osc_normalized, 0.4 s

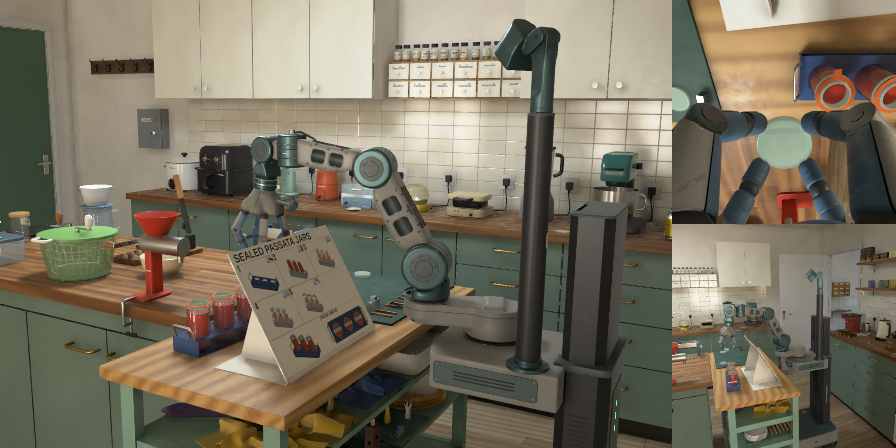R 666 117 206, 15 -1 -99, 75 65 10, 51, tips 0 -35 157, 36 0 157, 0 35 157, -35 0 157. Base. Camera -393 1576 578, 49 -86 -17, -87 -49 1

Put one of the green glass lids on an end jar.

[-0.060, 0.384, -0.279, 0.019, 0.202, 0.007, 0.55, 0.000, 0.000, 0.000, 0.000, 0.000, 0.000, 0.000, 0.000, 0.000, 0.000, 0.000, 0.000, 0.000, 0.000, 0.000]
